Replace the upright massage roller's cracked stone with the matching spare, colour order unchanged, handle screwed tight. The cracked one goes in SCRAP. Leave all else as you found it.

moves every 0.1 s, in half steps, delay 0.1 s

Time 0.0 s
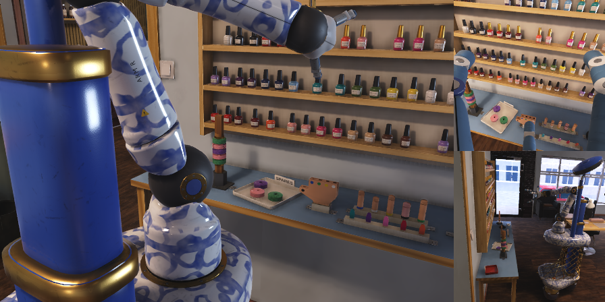C518 R550503474530507595585543470142t500418647i571541647m429541647e455481391

hold
Rt500506500i495497500m505497500
R499502503t500512500i490494500m510494500
R497504503t500511500i490494500m510494500
Rt500509499i491495499m509495499
Rt500506500i491495500m509495500
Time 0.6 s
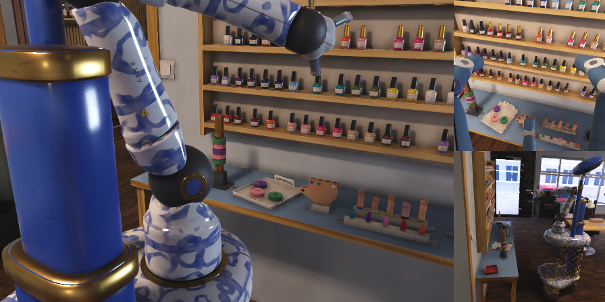C518 R549503474530507595585543470124t500430647i560535647m440535647e455481391

Rt500505500i490495500m510495500
Rt500506500i490494500m510494500
Rt500507500i490494500m510494500
Rt500508500i490494500m510494500 B501501500
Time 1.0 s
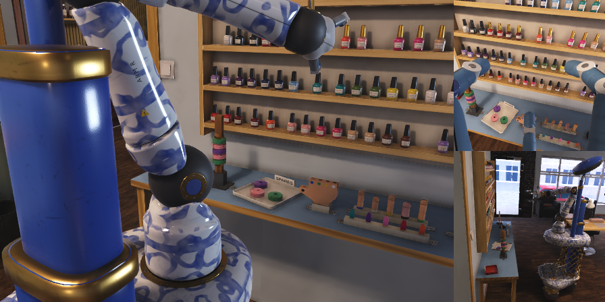C518 R549503474530507595585543470101t500438647i549528647m451528647e455481391

Rt500508500i490494500m510494500 B504507500
R501500502t500508500i490494500m510494500 B509516500
Rt500508500i490494500m510494500 B515526500
Rt500508500i495497500m505497500 B520535500
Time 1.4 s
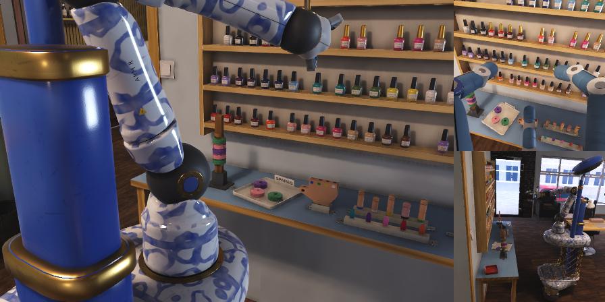C518 R547503479530507595585543470076t500448647i537521647m463521647e454481394

Rt500511500i495497500m505497500 B525542500
Rt500512500i496498500m504498500 B528549501
Rt500506500i497498499m503498499 B531554501
Rt500512497i482490494m518490494 B533557500
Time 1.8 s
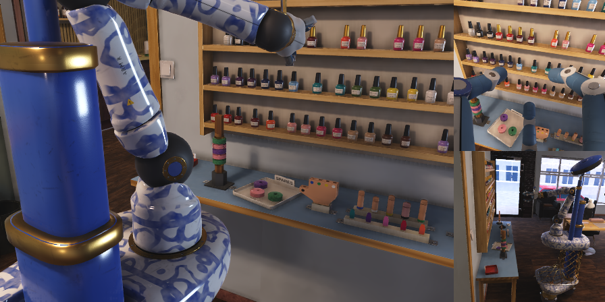C518 R538503498530507595585543470058t500461647i531518647m469518647e445481412

Rt500503500i499500500m501500500 B534558500
Rt500509498i492495498m508495498 B534558501
Rt500498501i508504502m492504502 B533557501
Rt500498501 B531553500
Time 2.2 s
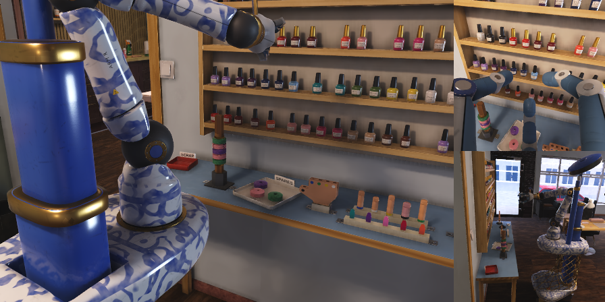C518 R523503528529507595585543471041t500469645i523513645m477513645e429481444

B529549500
Ri503502501m497502501 B525542500
B520535500
B515527500
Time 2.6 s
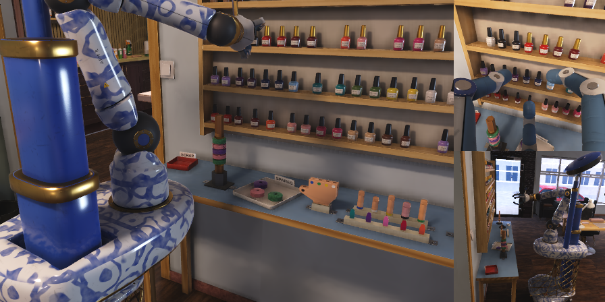C518 R513503547530507595585543470053t500466647i530517647m470517647e420481463

B510517500
B505507500
hold
hold
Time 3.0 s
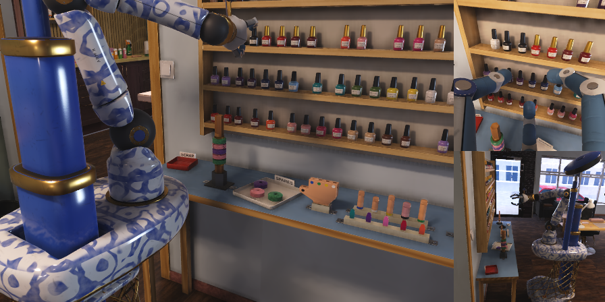C518 R511503552530507595585543470053t500466647i530517647m470517647e417481468

hold
hold
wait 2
R499502503499498503500
R494510511494496507500
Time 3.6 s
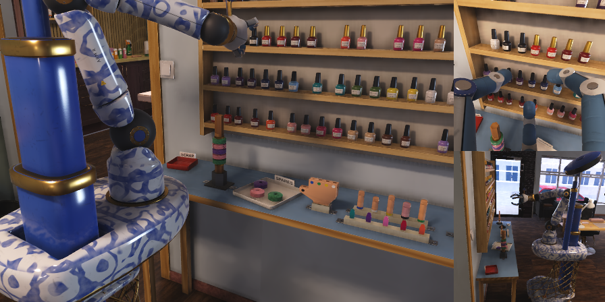C518 R511503551529507595585543471053t500466647i530517647m470517647e417481468

R488522523491492515500
R482536534485488524500
R478548543477484532500e533490505
R471558548471484537500e538488507
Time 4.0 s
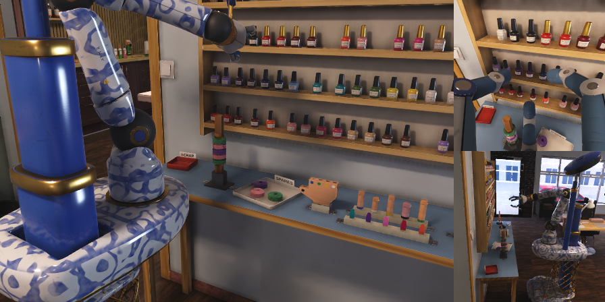C518 R508510557521519596581552472053t500466647i530517647m470517647e420480469

R467568548463486540500e541488514
R466576546457490541500e544488520
R466578541453496541500e548488525
R469578538449502538500e549488531
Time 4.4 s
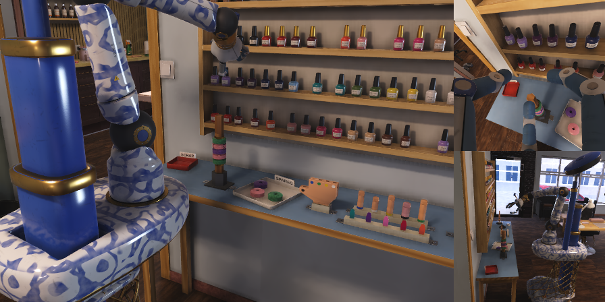C518 R500525567503548587566565462053t500466647i530517647m470517647e429478472

R475574533446508531500e547490536
R483568530447514524500e544494540
R489560529450520516500e541496543
R496552530455524507500e537498545
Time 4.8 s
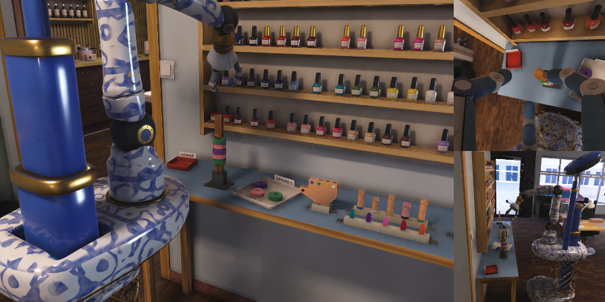C518 R495542573495577563549557434053t500466647i530517647m470517647e439475479

R501540532462526497500
R506530532468526492500
R507520534476524491500
R507514534484522489500
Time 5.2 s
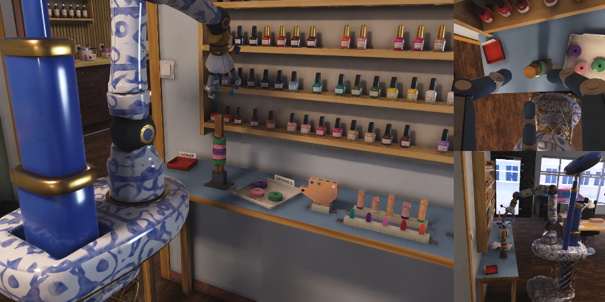C518 R496550580505591540536536414053t500466647i530517647m470517647e446475489

R503508531491518489500
R502504525495514489500
R502504519497508493500
R502500510498504496500
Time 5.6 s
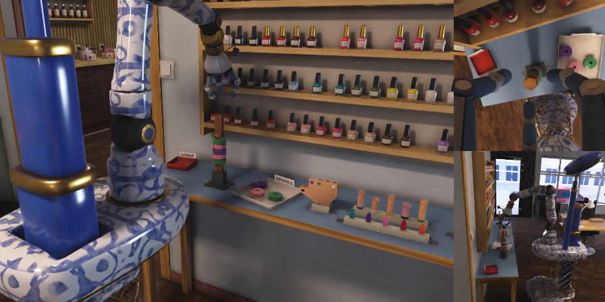C518 R497552586516593533528528408053t500465647i530517647m470517647e449476495

hold
hold
R495514498494504505500
R490528498485508511500
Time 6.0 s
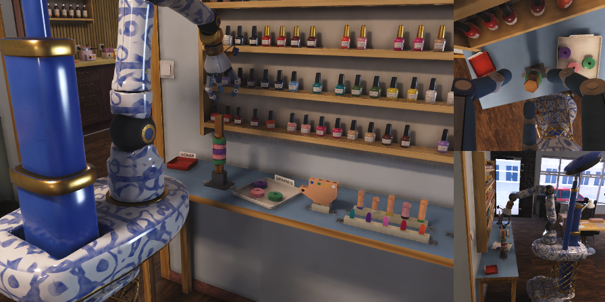C518 R497552587518593532526527407053t500465647i530517647m470517647e449476496

R491540500479510516500
R491544500473512519500
R493548499470514520500e528522568
R496552500471514518500
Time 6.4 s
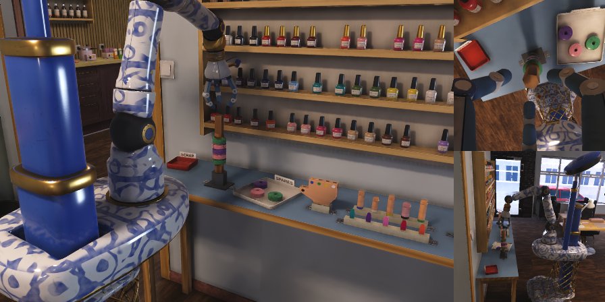C518 R495561586508599514516513402053t500465647i530517647m470517647e454478505

R498562501479516512500
R500568500488518508500
R500560500495516504500
R500546500498514501500
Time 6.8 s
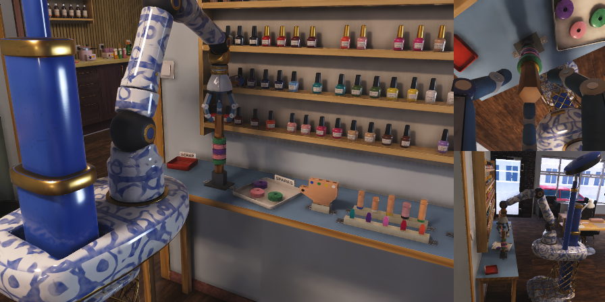C518 R494575586500600500504500400053t500465647i530517647m470517647e459483517

R499524498
hold
hold
hold
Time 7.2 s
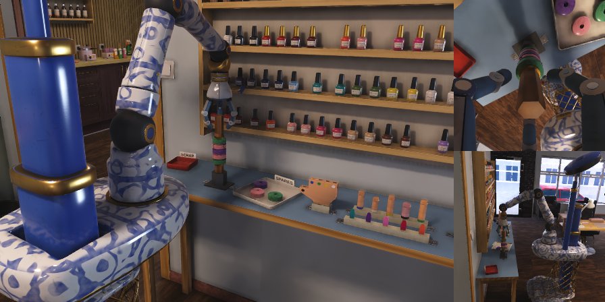C518 R494579585500600500499500400053t500465647i530517647m470517647e460485519

R499506498t500503500i497499500m503499500
R501510497t500509500i493496500m507496500
R501506497t500512500i489494500m511494500
Rt500512500i489494500m511494500
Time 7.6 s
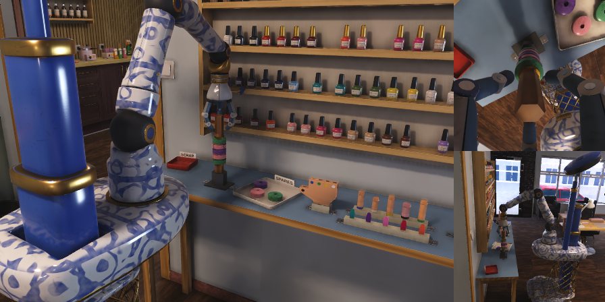C518 R494581585500600500499500400043t500471647i526515647m474515647e460485520

Rt500512500i489494500m511494500
Rt500504499i495497498m505497498
Rt500512494i485491491m516490491
Rt500520488i476486483m525484482
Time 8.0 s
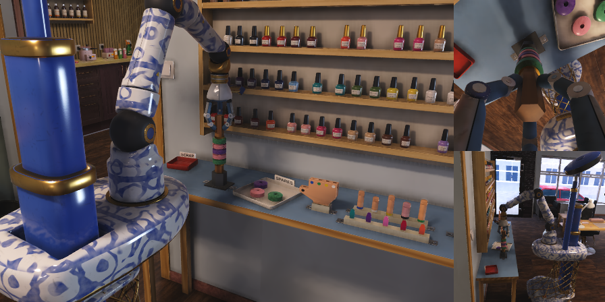C518 R494580585500600500499500400025t500480647i517510647m482511647e460485519

Rt500522488i475486483m526484482
R500498500500494500500t500520489i476486484
R500498500500456500500
R500500500501414502500
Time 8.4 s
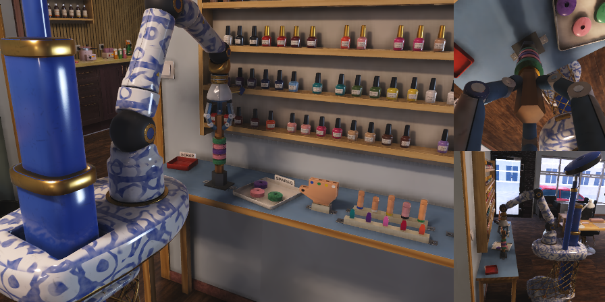C518 R494581585500600500504500400022t500482646i515510645m483510646e460485520

R500500500501394502500
R500502500501392502500t500523487i474484481m529483479
R500502500500390500500t500526484i471482477m532481475
R500502500501390502500t500528482i468480474m535480472
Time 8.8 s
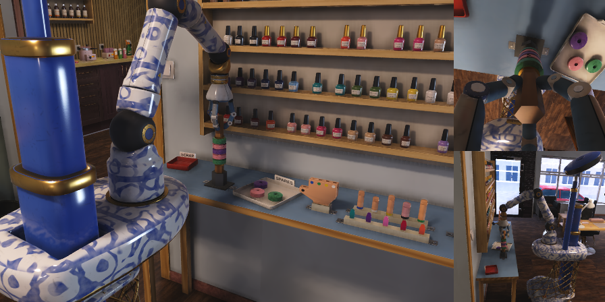C518 R494581585500600500572500431021t500482646i515510645m483510646e462485518

R500502500501390502500
R502500499501390502500
R502500499500392500500e520502491
R500502500500392500500
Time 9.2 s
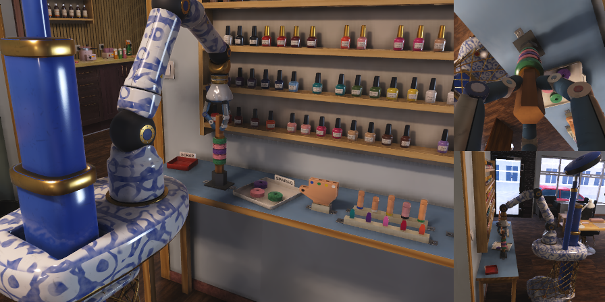C518 R494581585500600500600500505021t500482645i515510645m483510646e465485517

R500500500501390502500
R500500500499390503500
R502502499498390501500
R500502500500390500500
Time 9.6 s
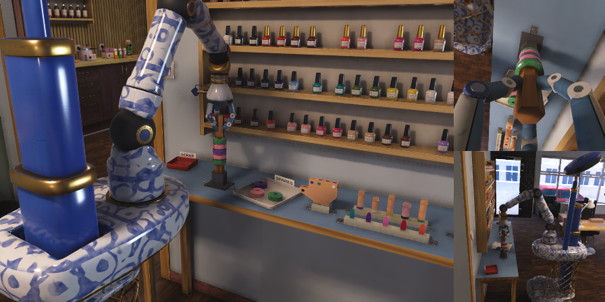C518 R494581585500600500566500575021t500482645i515510645m483510646e469485515

R500500500501392502500
R500502500499392503500
R500502500499390503500
R500502500500390500500
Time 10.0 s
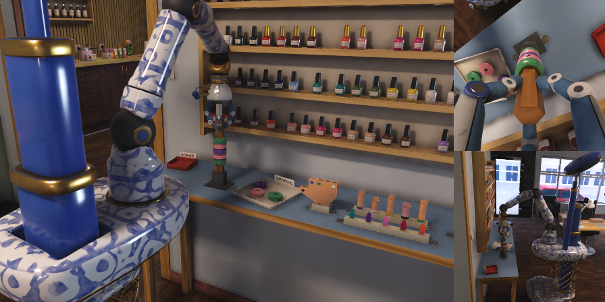C518 R494581585500600500481500598021t500482645i515510645m483510646e473486513

R500502500500390500500e526508490
R500502500498390501500
R502502499499392503500
R500502500501392502500
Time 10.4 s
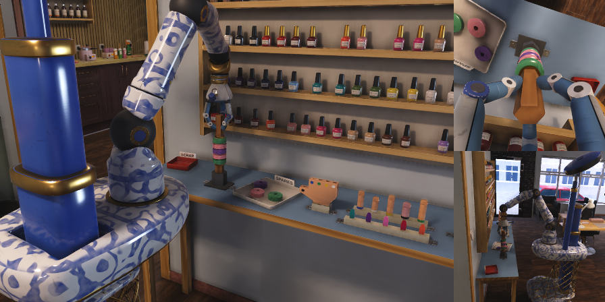C518 R494581585500600500422500563021t500482645i515510645m483510646e477487512

R500502500500390500500
R500502500500390500500
R500502500498390501500
R500502500500390500500
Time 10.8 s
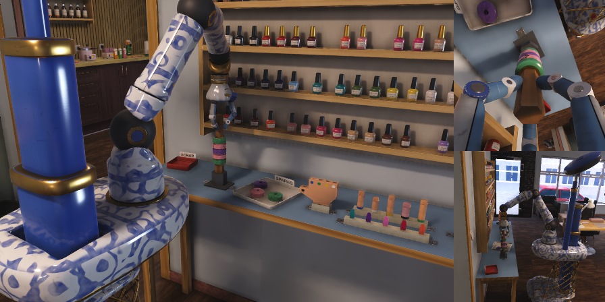C518 R494581585500600500401500487021t500482645i515510645m483510646e482489510

R500502500500390500500e537520490
R500502500500390500500
R500502500499392503500
R500502500498398501500
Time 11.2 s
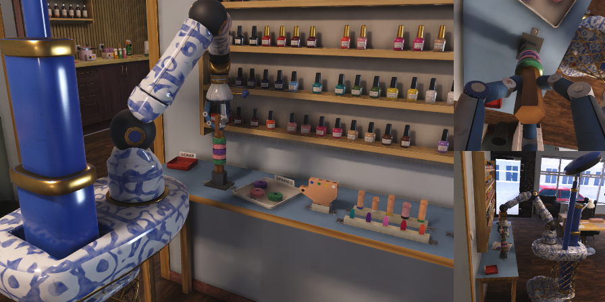C518 R494581585500600500441500420021t500482645i515510645m483510646e489493508

R500502500500436500500
R500502500500476500500
hold
R500502500500500500500
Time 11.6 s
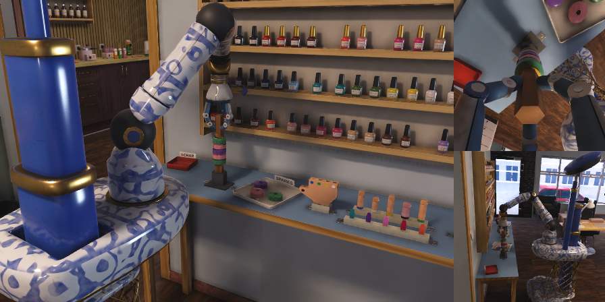C518 R494581585500600500476500403021t500482645i515510645m483510646e494496507

Rt500521488i475484483m528483480
R500502500500502500500t500508497i491494496m511494495
R500502500500504500500t500499500i500500501m500500501
R500502500500504500500t500499500i501501500m499501500
R500502500500508500500t500499500m499501500
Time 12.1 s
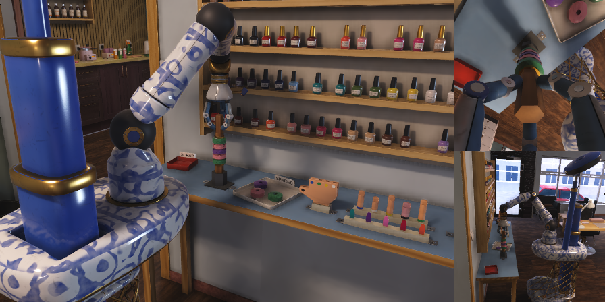C518 R494580585500600500475500403024t500480646i517511646m482511647e494496506

R500502500500526500500t500498499i501501499m499501499
R500500500500548500500t500494500i505503500m496502500
R498500501499576498500t500491500i508504500m493503500
R498500501499598498500t500493501i507503501
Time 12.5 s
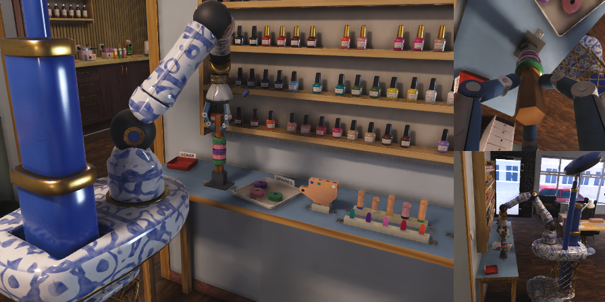C518 R494581585500600500451500413032t500476646i520512646m479513646e492495507

R500498500500608500500
R502498499500608500500
R500498500499608498500
R500498500499608498500
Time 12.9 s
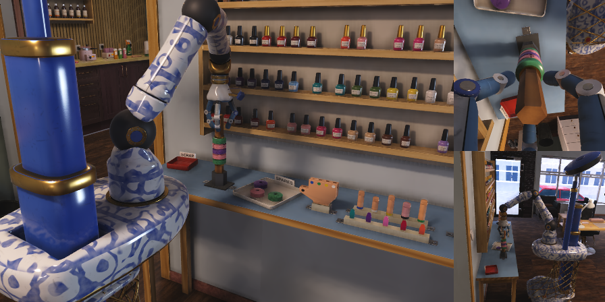C518 R494581585500600500404500473043t500471646i525515646m474515646e485490509

R500498500499610498500
R500500500499610498500
R500500500499610498500e481492506
R500498500499608498500
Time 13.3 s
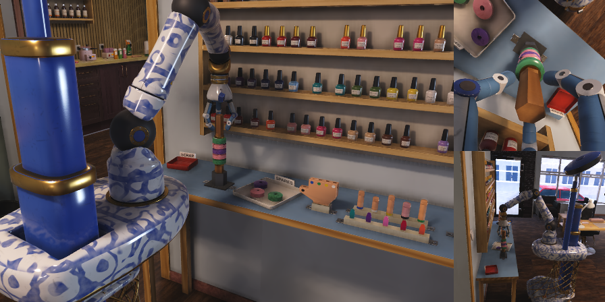C518 R494581585500600500414500551043t500471646i525515646m474515646e478488511

R500500500500608500500
R500500500502610499500
R499498498501610497500
R499498498499608498500
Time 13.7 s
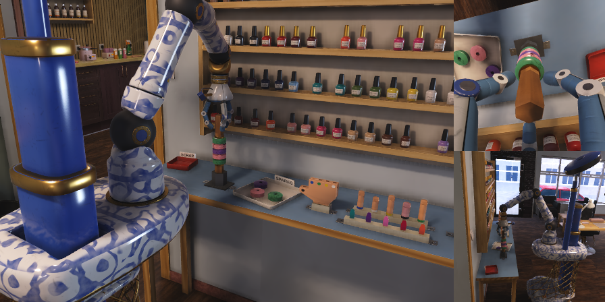C518 R494581585500600500487500599043t500471646i525515646m474515646e473486513

R500500500500608500500
R502500499500608500500
R500500500500610500500
R498500501499610498500
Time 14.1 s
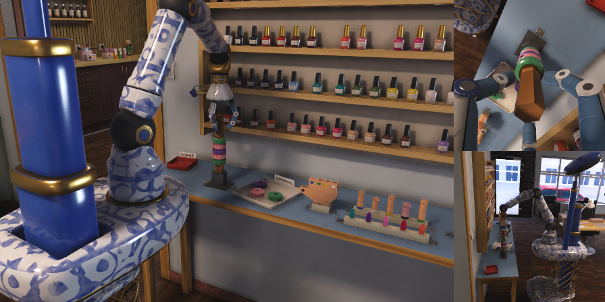C518 R494581585500600500554500584043t500471646i525515646m474515646e470485515

R500498500499610498500
R500498500500608500500
R500498500500608500500
R500500500499608498500e491500504
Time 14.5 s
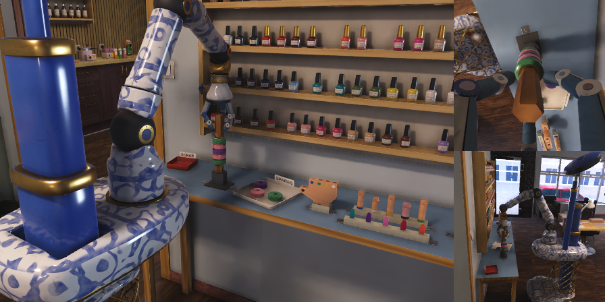C518 R494581585499600500598501519043t500471646i525515646m474515646e466485516

R500500500499610498500
R502500499501610497500
R500498500501610497500
R498498501499610498500
